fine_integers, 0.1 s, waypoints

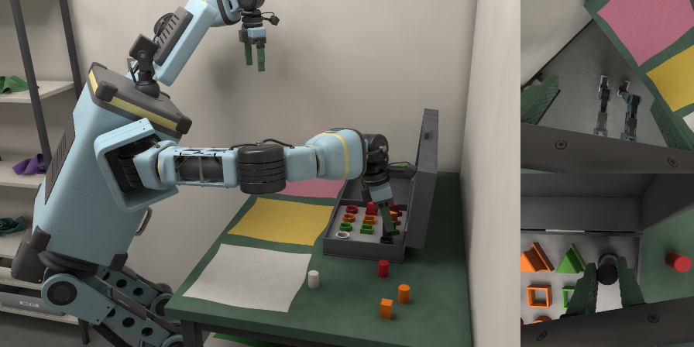R 628 -452 86, 23 -10 -97, -39 -92 0, 23. L 518 193 393, 1 0 -100, 0 -100 0, 110. Base. Camera -47 -1478 718, 30 88 -37, 94 -34 -5
62802,-45209,8586,29994,-6114,3898,2300,51757,19299,39255,-31386,-13,-81,11000,0,0,0

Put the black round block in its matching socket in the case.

62696,-45246,8195,30072,-6159,3950,1719,51725,19284,39236,-31419,-4,-29,11000,37,-58,-5
